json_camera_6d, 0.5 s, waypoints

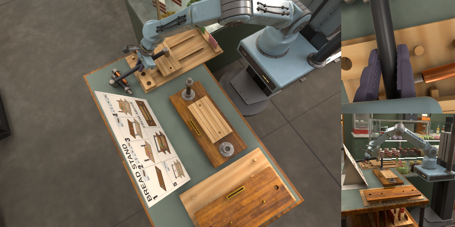R -156 -233 921, -47 52 72, -49 -83 28, 20. Base. Camera 853, -5 -32 -95
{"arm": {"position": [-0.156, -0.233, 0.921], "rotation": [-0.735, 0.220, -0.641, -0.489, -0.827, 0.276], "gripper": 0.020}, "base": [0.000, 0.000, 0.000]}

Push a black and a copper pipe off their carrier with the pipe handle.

{"arm": {"position": [-0.145, -0.247, 0.923], "rotation": [-0.736, 0.221, -0.640, -0.489, -0.827, 0.277], "gripper": 0.000}, "base": [0.000, 0.000, 0.000]}
